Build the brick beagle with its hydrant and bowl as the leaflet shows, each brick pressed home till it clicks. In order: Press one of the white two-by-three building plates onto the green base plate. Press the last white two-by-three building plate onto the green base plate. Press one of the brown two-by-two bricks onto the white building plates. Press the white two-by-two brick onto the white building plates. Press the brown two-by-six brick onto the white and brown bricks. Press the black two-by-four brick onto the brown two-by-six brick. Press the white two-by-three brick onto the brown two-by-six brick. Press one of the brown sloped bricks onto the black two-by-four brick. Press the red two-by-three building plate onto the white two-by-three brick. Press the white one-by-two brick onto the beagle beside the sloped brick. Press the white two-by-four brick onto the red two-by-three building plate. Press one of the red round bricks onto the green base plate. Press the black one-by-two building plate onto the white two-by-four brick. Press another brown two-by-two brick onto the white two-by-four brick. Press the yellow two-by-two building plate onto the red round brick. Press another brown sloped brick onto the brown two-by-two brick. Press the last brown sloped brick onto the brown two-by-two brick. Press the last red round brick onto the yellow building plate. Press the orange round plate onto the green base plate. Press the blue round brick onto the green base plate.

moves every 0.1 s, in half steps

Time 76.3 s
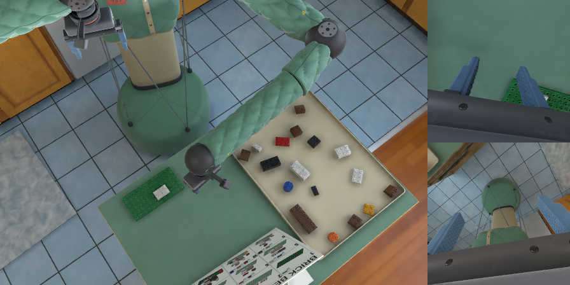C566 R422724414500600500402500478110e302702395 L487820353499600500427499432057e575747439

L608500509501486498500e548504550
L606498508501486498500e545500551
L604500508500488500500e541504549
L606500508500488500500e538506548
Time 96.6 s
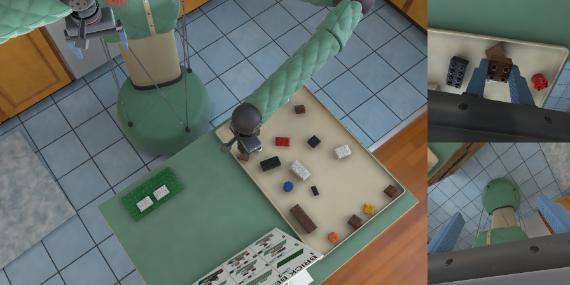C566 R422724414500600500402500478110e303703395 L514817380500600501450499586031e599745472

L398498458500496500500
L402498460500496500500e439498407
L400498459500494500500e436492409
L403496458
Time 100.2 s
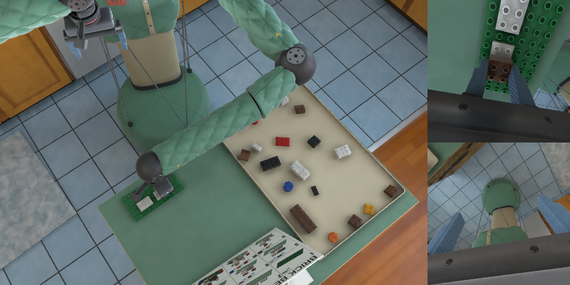C566 R422724414500600500402500478110e303702395 L449828351500600500442500581031e552751420

hold
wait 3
L501506503
L501512503
L501514503
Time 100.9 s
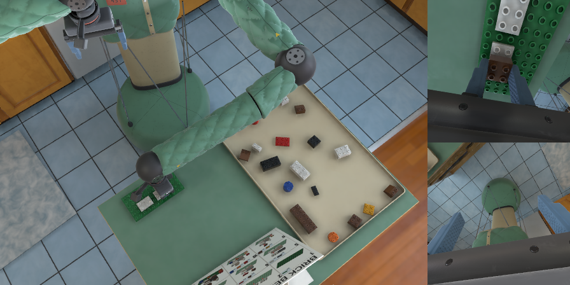C566 R422724414500600500402500478110e303702395 L449828351500600500442500581031e552751420

L501516503
L501514503
hold
L501506503
L501502503
L501500503
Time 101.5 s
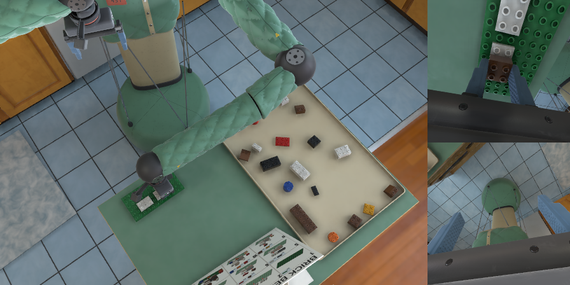C566 R422725414500600500402500478110e303702395 L449829351500600500442500581031e552752420

hold
hold
L501500503500500500510
hold
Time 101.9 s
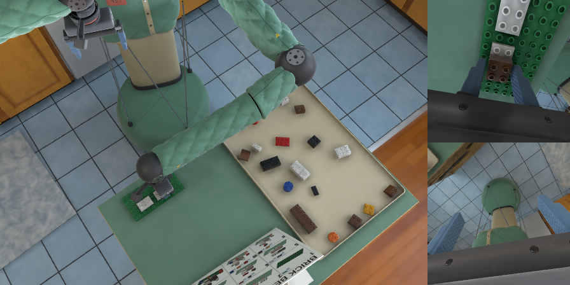C566 R422724414500600500402500478110e303702395 L449829351500600500442500581041e552752421

hold
hold
L502488505e497494497
Re502504496 L506468507e502480501
L520456518
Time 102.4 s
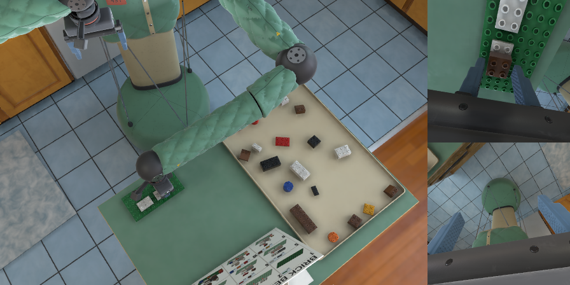C566 R422724414500600500402500478110e302702395 L450825351500600500442500581041e553749421

L545460536
L566472554
L581484563500502500500e573492557
L588494568500502500506e578494566
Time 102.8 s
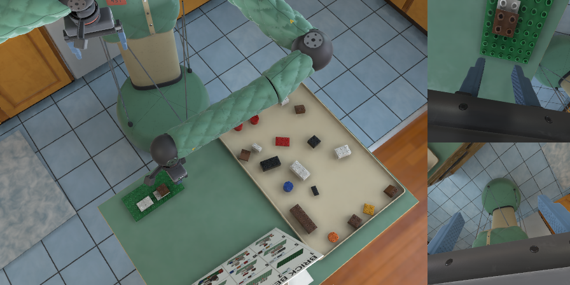C566 R422724414500600500402500478110e302702396 L460819360500600500442500582041e566746431

L587498570e574500569
L587500570502502501500e576502576
L587502570e570500578
L587502570500502500500
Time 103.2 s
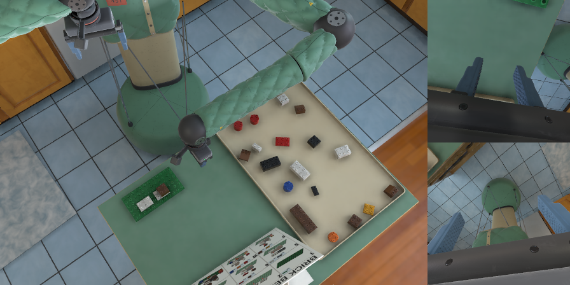C566 R422725414500600500402500478110e302702396 L482819376499600500443500582047e583745449

L586500567501504498500
L587502570
L587502570e556502591
L587500570500502500500e556500600
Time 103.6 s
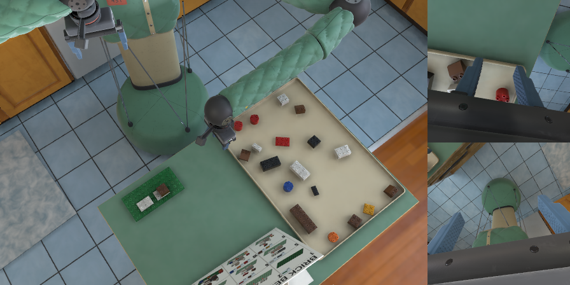C566 R422724414500600500402500478110e302702396 L500819391500600500445500583047e597745469

L587500570e549504601
L585500569500502500500e543506603
L587502570e539510608
L585500569501502498500e535510608
